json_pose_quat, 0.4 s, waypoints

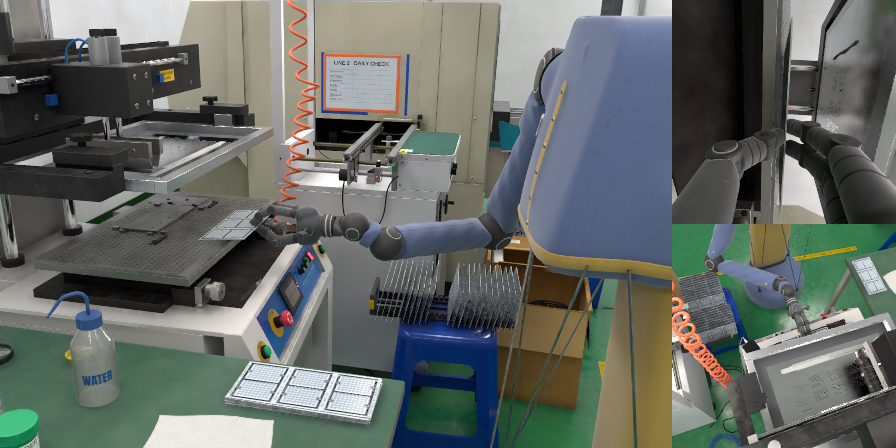R 829 -242 862, 100 -8 -5, 5 -1 100, 0, tips 0 -9 176, 15 9 178, -15 9 177. Camera 400 1358 1413, 13 -94 -32, -99 -14 1
{"arm": {"position": [0.829, -0.242, 0.862], "rotation": [0.504, 0.534, 0.489, 0.470], "gripper": 0.000, "thumb": [0.000, -0.009, 0.176], "index": [0.015, 0.009, 0.178], "middle": [-0.015, 0.009, 0.177]}}

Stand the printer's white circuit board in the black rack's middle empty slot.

{"arm": {"position": [0.801, -0.240, 0.904], "rotation": [0.505, 0.534, 0.491, 0.468], "thumb": [0.000, 0.012, 0.165], "index": [0.015, -0.007, 0.170], "middle": [-0.015, -0.006, 0.170]}}
